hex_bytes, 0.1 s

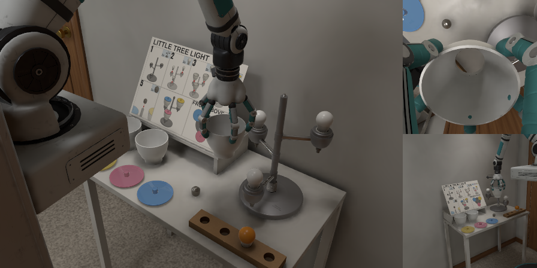R 66 570 893, 0 100 1, 78 1 -62, 106, tips 0 -61 146, 57 -19 147, 36 49 147, -36 50 147, -59 -19 147. Base. Camera 845, 0 55 83, 100 0 0

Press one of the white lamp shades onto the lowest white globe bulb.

7F69107C37F28128886C7800800800800800800800800800800800800800800800800800800
